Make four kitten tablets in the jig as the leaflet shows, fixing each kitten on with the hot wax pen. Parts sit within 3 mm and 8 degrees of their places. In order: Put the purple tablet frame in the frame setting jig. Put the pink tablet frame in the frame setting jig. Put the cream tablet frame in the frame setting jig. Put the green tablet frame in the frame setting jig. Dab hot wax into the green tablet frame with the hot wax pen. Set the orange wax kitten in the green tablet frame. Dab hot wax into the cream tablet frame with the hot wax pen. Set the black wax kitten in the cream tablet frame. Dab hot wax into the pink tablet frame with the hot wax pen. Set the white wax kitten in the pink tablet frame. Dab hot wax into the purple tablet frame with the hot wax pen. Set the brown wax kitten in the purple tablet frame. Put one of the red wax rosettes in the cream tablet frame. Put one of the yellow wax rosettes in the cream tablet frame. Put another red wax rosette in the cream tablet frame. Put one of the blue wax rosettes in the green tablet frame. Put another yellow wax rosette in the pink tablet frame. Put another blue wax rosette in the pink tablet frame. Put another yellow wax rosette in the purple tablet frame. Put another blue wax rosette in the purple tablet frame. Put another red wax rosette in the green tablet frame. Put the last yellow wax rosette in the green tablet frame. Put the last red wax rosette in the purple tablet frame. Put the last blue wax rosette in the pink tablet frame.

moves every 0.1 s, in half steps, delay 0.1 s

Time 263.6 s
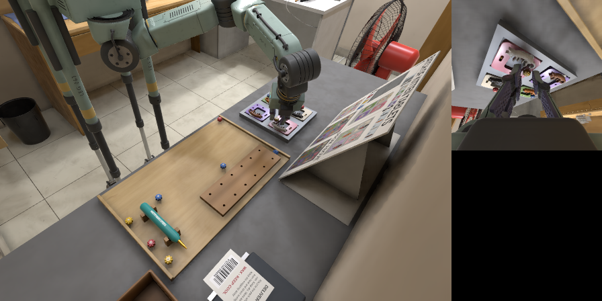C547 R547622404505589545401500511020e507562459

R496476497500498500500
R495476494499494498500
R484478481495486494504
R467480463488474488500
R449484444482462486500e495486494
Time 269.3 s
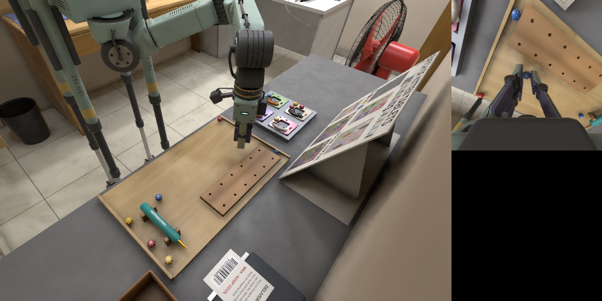C547 R518616373499600501488500401014e506561462

R573492583504452500500e480492551
R575498584504450498500e482496546
R572504581504452498500e484498541
R571506579502452499500e486500536
R566508573502456499500e489502528
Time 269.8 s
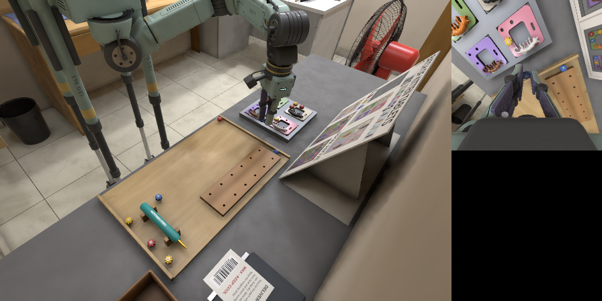C547 R538615395498600502533503406014e501560476

R558510566504462498500e492504521
R540512547504474498500e495504513
R524510528502484499500e497502508
R512506512500492500500
hold
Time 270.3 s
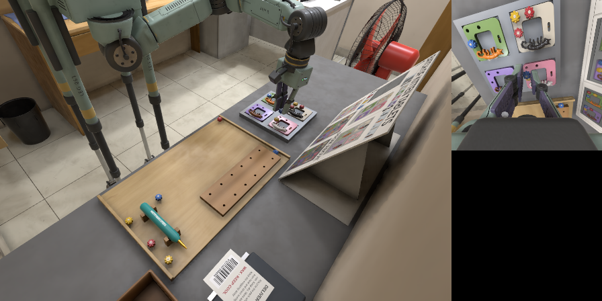C547 R551617410497600503559504420014e499561481

hold
hold
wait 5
R500502500
R500506500500498500500
R500510500500496500500
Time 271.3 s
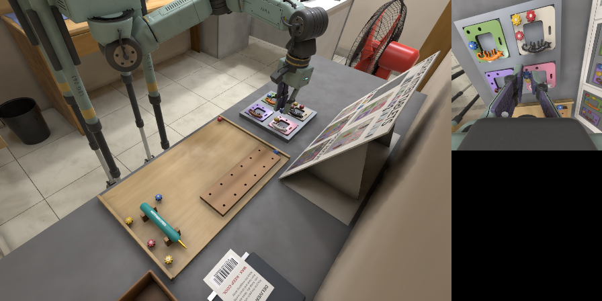C547 R551617410497600503560504420014e499561481

R500514500500496500500
R500516500500496500500
R500514500
R500512500
R500510500
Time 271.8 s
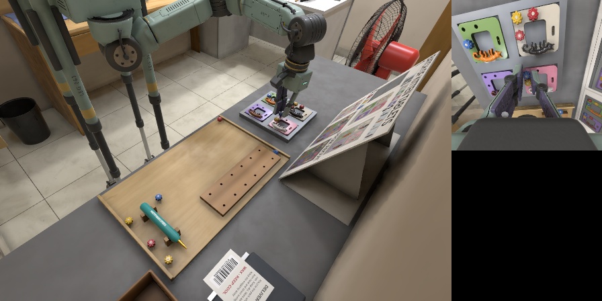C547 R551621410497600503563504422014e499562481

R500508500
hold
R500502500
hold
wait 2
R500500500500500500510
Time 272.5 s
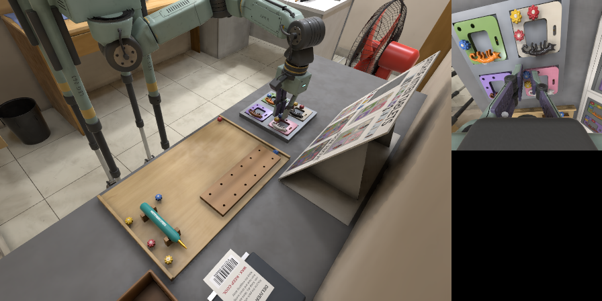C547 R551623410497600503563504422014e500563482

R500500500500500500506
hold
hold
R500498500
R500496500
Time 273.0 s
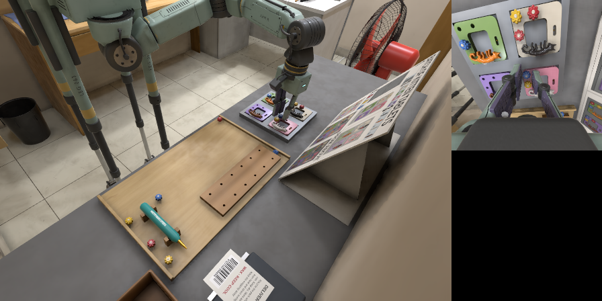C547 R551623410497600503563504422020e500563482

R500490500
R500484500
R496480495500504500500
R488482488500512500500
R472484473500530500504e497488495
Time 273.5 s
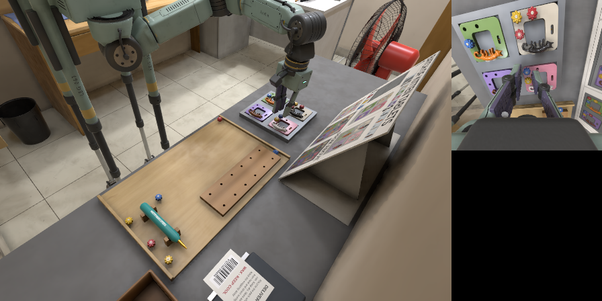C547 R551619409497600503561504421020e499562481

R455484457498548501500e501490488
R440484444498562501500e507498483
R432488437499570503500e512504479
R432490437499572503500e514504473
R433490434496574502500e514506469
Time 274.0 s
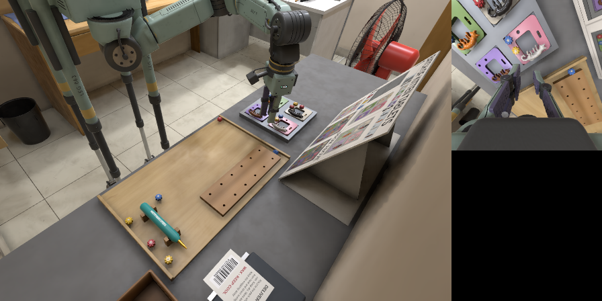C547 R536615396498600503514503401024e501561478

R432488435496574502500e515506466
R432490435499574503500e517508461
R432492435499572503500e518508454
R431494433497574504500e518510449
R432496435496574502500e516510446
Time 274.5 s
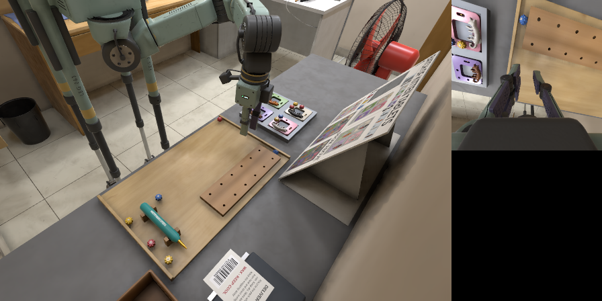C547 R518613379499600502448501415024e505562468

R431496433498574501500e516512441
R431498433498574501500e515512433
R431500433498574501500e512512432
R432502435498572501500e509514431
R432502435498574501500e507514426
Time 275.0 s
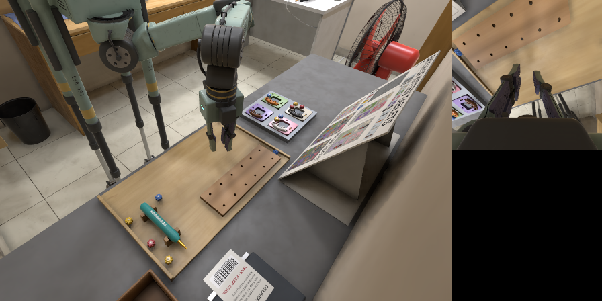C547 R500612361499600502405500468024e509565451

R432504435498572501500e503514423
R431504433498574501500e500514420
R431506433498574501500e495514420
R432506437498572501500e490512423
R430506436498574501500e486514418
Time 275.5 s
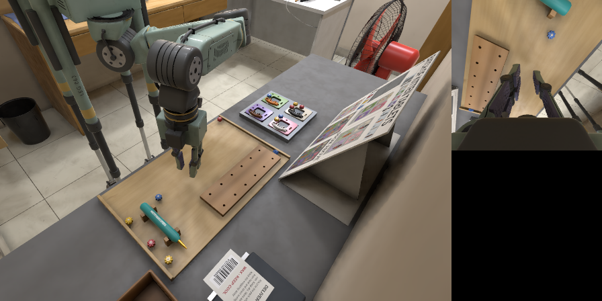C547 R481613344500600501406499534024e509568430

R431506433498574501500e480512416
R431506433498574501500e477512418
R432506435498574501500e471510421
R436508440498570501500e469512426
R439514442497566499500e467512431
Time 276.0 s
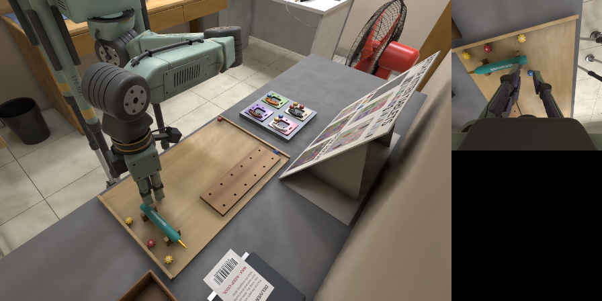C547 R463615326500600501449499586024e503571408

R452518454497552499500
R468516469498536501500
R482510482498520501500
R492504493
hold
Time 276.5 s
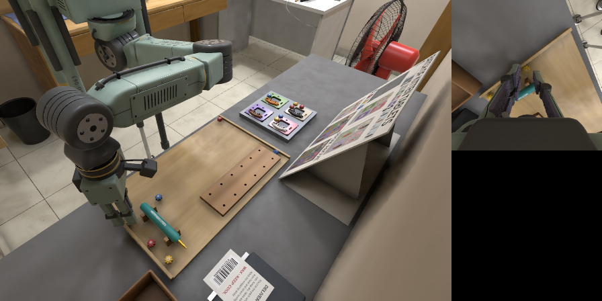C547 R453618317500600500483500599024e497575395

hold
hold
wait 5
R500502500500502500497
R500504500
R501508502500502500500
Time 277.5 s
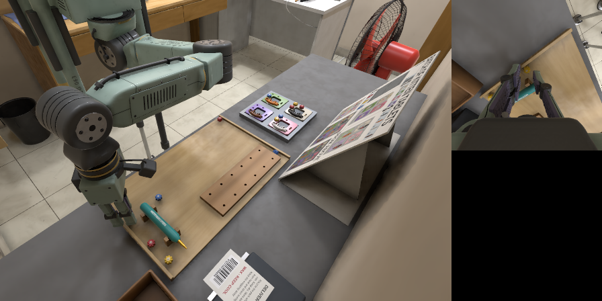C547 R453618317500600500483500599024e497575395

R501512502500502500500
R500516500
R500518500500502500500
R498518501
R500516500
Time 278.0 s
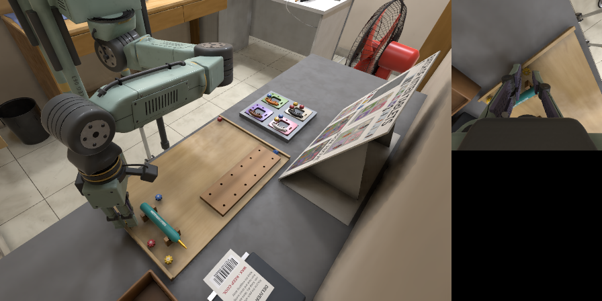C547 R453622317500600500485500599021e497577395

R500510500
R500504500
R500502500
R500502500500500500490
R500500500
